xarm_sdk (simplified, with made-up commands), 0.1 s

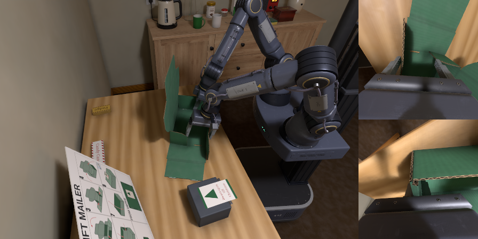R 496 -94 26, 32 -6 -94, 18 98 0, 14. L 510 147 67, 23 -4 -97, 97 -4 23, 91. Base. Camera 627 787 758, -4 -73 -68, -100 6 -1
right.set_servo_cartesian([496.2, -94.5, 25.6, 179.8, 19.1, 169.6])
right.set_gripper_position(111)
left.set_servo_cartesian([510.2, 146.8, 66.9, 166.9, 1.5, 87.5])
left.set_gripper_position(703)
base.move(0.0, 0.0, 0.0)

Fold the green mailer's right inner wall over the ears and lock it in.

right.set_servo_cartesian([496.7, -94.9, 24.4, 180.3, 20.1, 169.7])
right.set_gripper_position(65)
left.set_servo_cartesian([509.8, 147.4, 62.2, 167.9, 1.6, 87.6])
left.set_gripper_position(701)
base.move(0.1, 0.0, 0.0)
